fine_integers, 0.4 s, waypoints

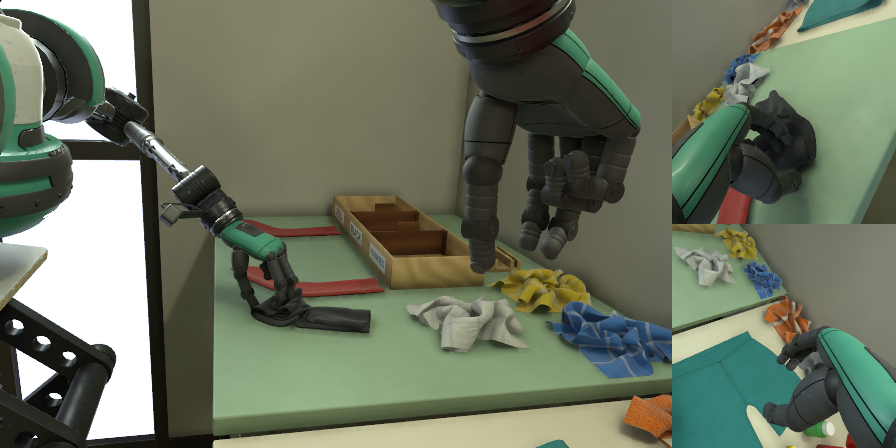R 503 -380 278, -1 1 -100, 89 45 0, 49, tips 15 15 125, 23 79 126, 6 79 126, -10 40 66, -22 39 59. L 390 135 20, 16 -11 -98, -82 54 -20, 31, tips 15 -24 124, 24 -70 125, 6 -70 125, -10 -40 66, -21 -39 59. Base. Camera 312 -685 377, 22 94 -26, 98 -21 4
50301,-37993,27820,-16472,-26656,-39,4932,1512,1476,12473,2332,7886,12551,624,7928,12552,-1010,4043,6579,-2170,3894,5943,39002,13545,2007,-14369,26768,-2746,3130,1508,-2397,12414,2371,-7023,12501,628,-7031,12494,-988,-4040,6606,-2145,-3922,5921,0,0,0

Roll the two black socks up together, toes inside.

50333,-37993,27807,-16470,-26655,-35,4936,1525,1454,12474,2328,7891,12548,618,7891,12547,-1024,4049,6551,-2130,3830,5868,39349,13296,1855,-14423,26831,-2877,2158,1497,-2914,12397,2336,-6578,12536,631,-6644,12484,-986,-4040,6638,-2061,-3926,6000,15,-4,0
